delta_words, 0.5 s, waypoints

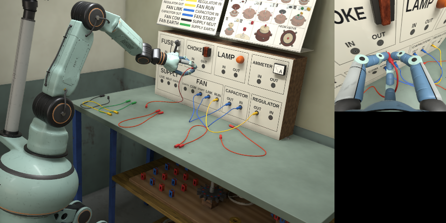R 150 402 1769, 93 26 28, 11 52 -85, 7, tips 0 -12 144, 9 4 146, -10 5 146. Base. Camera 630, 2 34 94, 100 -7 0

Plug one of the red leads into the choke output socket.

R right 19 up 2 away 13 tipnear 2 ccw 4 tipright 3 close 7t500507496i484492491m515492491 B500500500
